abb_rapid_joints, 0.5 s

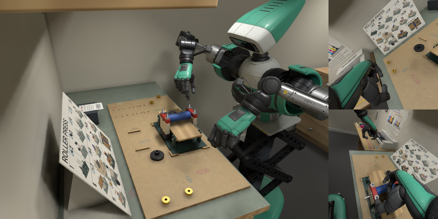R joints 130 61 -95 131 106 -57 31, 393 -47 999, -18 17 -97, 71 71 0, 35, tips 19 15 120, 17 84 123, 5 47 98, -10 40 66, -21 39 60. L joints 146 91 -111 131 79 -78 41, 457 311 985, 1 0 -100, -100 0 -1, 12, tips 17 -28 107, 17 -66 108, 7 -43 74, -10 -40 66, -21 -39 59. Torso joints 162. Base. Camera 831 767 1415, -32 -82 -47, -93 36 1
T_ROB_R: MoveAbsJ [129.8,60.7,-94.7,130.7,106.2,-56.8,31.5], vmax, fine, tool0;
T_ROB_R: g_MoveTo 35.2;
T_ROB_R: Set_thumb [18.5,15.3,120.1];
T_ROB_R: Set_index [17.2,83.6,123.3];
T_ROB_R: Set_middle [5.1,47.5,97.5];
T_ROB_R: Set_ring [-9.7,39.8,66.1];
T_ROB_R: Set_little [-21.0,38.9,59.6];
T_ROB_L: MoveAbsJ [146.0,91.1,-110.8,131.0,79.4,-78.3,41.2], vmax, fine, tool0;
T_ROB_L: g_MoveTo 12.3;
T_ROB_L: Set_thumb [16.8,-27.5,106.7];
T_ROB_L: Set_index [17.5,-66.4,108.3];
T_ROB_L: Set_middle [6.5,-43.2,74.0];
T_ROB_L: Set_ring [-9.8,-40.2,66.1];
T_ROB_L: Set_little [-21.2,-38.7,59.0];
Set_torso [161.9];
Set_base [0.0,0.0,0.0];

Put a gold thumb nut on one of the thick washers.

T_ROB_R: g_MoveTo 96.0;
T_ROB_R: Set_thumb [14.9,-12.7,123.1];
T_ROB_R: Set_index [23.4,105.2,124.5];
T_ROB_R: Set_middle [6.4,106.3,125.7];
T_ROB_R: Set_ring [-9.7,39.8,66.0];
T_ROB_R: Set_little [-20.7,38.8,59.7];
T_ROB_L: g_MoveTo 12.7;
T_ROB_L: Set_thumb [16.8,-27.6,106.7];
T_ROB_L: Set_index [17.4,-66.5,108.2];
T_ROB_L: Set_middle [6.5,-43.2,74.2];
T_ROB_L: Set_ring [-9.9,-40.3,65.3];
T_ROB_L: Set_little [-20.5,-38.8,58.6];
Set_base [0.0,0.1,0.0];
